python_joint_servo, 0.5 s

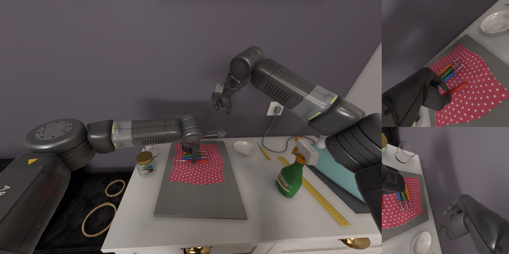R joints 110 23 -74 70 74 -82 0, 641 -114 476, 17 -29 -94, 77 64 -6, 15, tips 15 26 124, 15 68 125, 7 43 74, -10 40 66, -21 39 59. L joints 105 17 -97 91 70 -79 79, 547 9 291, -13 0 -99, -99 -5 13, 1, tips 15 -34 124, 16 -55 125, 7 -44 63, -10 -42 56, -22 -41 51. Torso joints 224. Base. Camera 142 3 706, 85 4 -52, 4 -100 0
right.servo_j([1.913, 0.398, -1.299, 1.219, 1.285, -1.425, -0.001])
right.gripper.move(0.015)
right.move_thumb(0.015, 0.026, 0.124)
right.move_index(0.015, 0.068, 0.125)
right.move_middle(0.007, 0.043, 0.074)
right.move_ring(-0.010, 0.040, 0.066)
right.move_little(-0.021, 0.039, 0.059)
left.servo_j([1.837, 0.302, -1.695, 1.582, 1.215, -1.377, 1.379])
left.gripper.move(0.001)
left.move_thumb(0.015, -0.034, 0.124)
left.move_index(0.016, -0.055, 0.125)
left.move_middle(0.007, -0.044, 0.063)
left.move_ring(-0.010, -0.042, 0.056)
left.move_little(-0.022, -0.041, 0.051)
torso.move(0.224)
base.move(0.000, 0.000, 0.000)

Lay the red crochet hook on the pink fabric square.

right.servo_j([1.819, 0.715, -1.193, 1.292, 1.519, -1.325, -0.608])
right.move_index(0.015, 0.067, 0.125)
right.move_middle(0.006, 0.043, 0.073)
right.move_ring(-0.010, 0.040, 0.065)
left.servo_j([1.735, 0.049, -1.664, 0.903, 1.290, -1.242, 0.943])
left.gripper.move(0.000)
left.move_thumb(0.016, -0.045, 0.121)
left.move_index(0.018, -0.043, 0.121)
left.move_little(-0.021, -0.041, 0.051)
